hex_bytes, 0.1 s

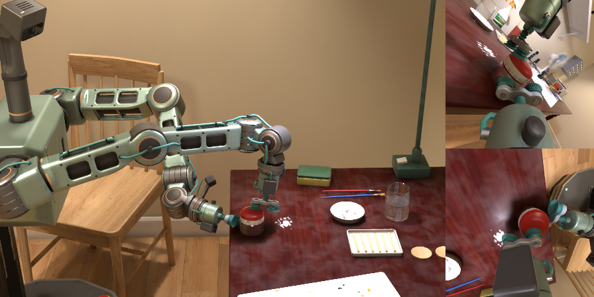R 81 1042 1632, -15 97 -21, -99 -15 1, 0. L 15 1065 1614, 87 2 -50, -40 -55 -73, 0. Camera 1094, -1 46 89, 100 3 0

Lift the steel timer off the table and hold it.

7FC7F47FE800800800FFF8017FF800800800800FFF
